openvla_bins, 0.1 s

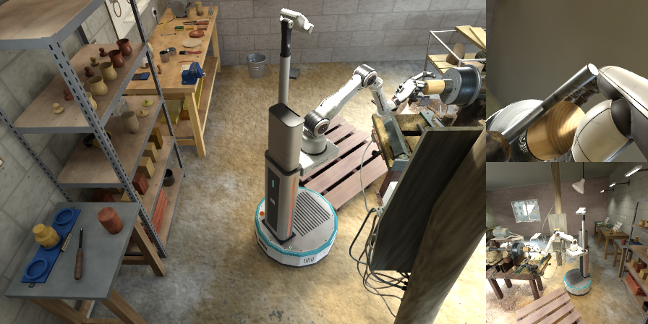R 1157 -468 1850, 99 0 -11, -5 -89 -45, 109, tips 22 -1 176, 34 130 178, 9 129 178, -14 57 85, -31 57 77. Base. Camera 1387, -5 -69 -72

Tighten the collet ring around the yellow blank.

128 128 128 128 128 128 223 128 129 128 128 128 128 128 128 128 128 128 128 128 128 128 128 128 128
